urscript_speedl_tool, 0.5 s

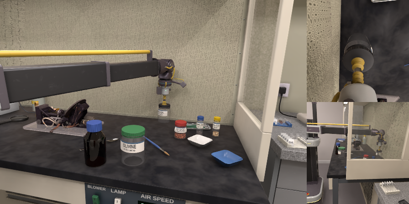R 62 239 998, 0 100 0, 17 1 -99, 0. Camera 337, 1 22 97, 100 -3 0

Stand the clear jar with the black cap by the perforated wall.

speedl(in_tool([0.002, -0.003, 0.012, 0.00, 0.00, -0.01]), a=5)
rq_move(0)
